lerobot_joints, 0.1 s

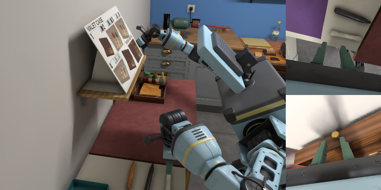R joints 132 54 -69 62 -105 70 -158, 726 -497 276, 73 0 -68, -18 -97 -18, 32. L joints 154 67 -103 122 108 -98 55, 416 321 152, -1 1 -100, 1 -100 -1, 34. Torso joints 308. Base. Camera 430 918 818, 13 -84 -52, -99 -16 2
{"right_j1.pos": 132.0, "right_j2.pos": 53.5, "right_j3.pos": -69.5, "right_j4.pos": 62.1, "right_j5.pos": -104.8, "right_j6.pos": 70.2, "right_j7.pos": -158.1, "right_grip.pos": 30, "left_j1.pos": 154.1, "left_j2.pos": 67.4, "left_j3.pos": -103.2, "left_j4.pos": 121.8, "left_j5.pos": 107.9, "left_j6.pos": -97.7, "left_j7.pos": 54.5, "left_grip.pos": 31, "t1.pos": 307.8, "forward.pos": 0.0, "left.pos": 0.0, "turn_left.pos": 0.0}

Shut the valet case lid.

{"right_j1.pos": 131.7, "right_j2.pos": 53.0, "right_j3.pos": -69.6, "right_j4.pos": 61.2, "right_j5.pos": -105.0, "right_j6.pos": 69.5, "right_j7.pos": -158.3, "right_grip.pos": 30, "left_j1.pos": 154.1, "left_j2.pos": 67.3, "left_j3.pos": -103.2, "left_j4.pos": 121.8, "left_j5.pos": 108.0, "left_j6.pos": -97.7, "left_j7.pos": 54.5, "left_grip.pos": 31, "t1.pos": 307.8, "forward.pos": -0.2, "left.pos": -0.1, "turn_left.pos": 0.0}
